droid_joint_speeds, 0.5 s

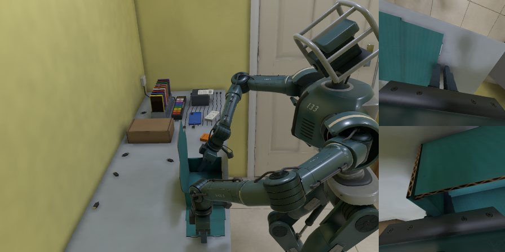R joints 86 33 -113 103 49 -61 86, 523 -127 23, 49 1 -87, -1 100 0, 9. L joints 93 43 -119 87 93 -64 44, 501 267 12, 1 1 -100, -3 100 1, 9. Torso joints 375. Base. Camera 446 1041 874, 8 -88 -48, -100 -6 -7

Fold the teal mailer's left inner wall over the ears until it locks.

[0.00, -0.01, 0.00, 0.00, 0.00, -0.01, 0.01, 0.92, 0.00, 0.01, 0.01, 0.00, 0.01, 0.01, 0.00, 1.00, 0.000, 0.000, 0.000, 0.000]
